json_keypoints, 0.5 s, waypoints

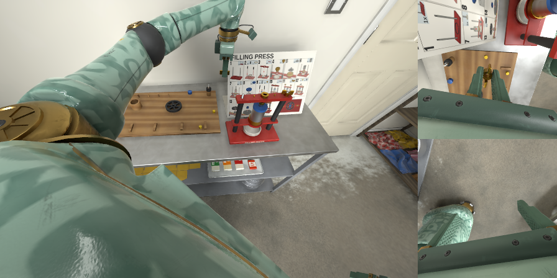R 352 -449 722, 0 0 -100, 0 -100 0, 110. L 604 359 1042, 0 0 -100, -84 -54 0, 17. Base. Head 40 55. Camera 124 46 1358, 44 37 -82, 64 -77 0
{"right": {"points": [352.2, -449.2, 841.8, 351.6, -384.1, 721.8, 351.7, -514.1, 721.7]}, "left": {"points": [604.4, 359.1, 1161.8, 588.5, 348.7, 1041.9, 619.4, 368.7, 1041.7]}, "base": [0.0, 0.0, 0.000], "head": [0.695, 0.954]}

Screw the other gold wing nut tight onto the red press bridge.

{"right": {"points": [351.9, -448.9, 841.8, 351.3, -383.7, 721.9, 351.4, -513.7, 721.7]}, "left": {"points": [617.9, 304.4, 1200.5, 606.1, 297.1, 1080.5, 629.4, 310.4, 1080.4]}, "base": [-0.1, -0.1, 0.000]}
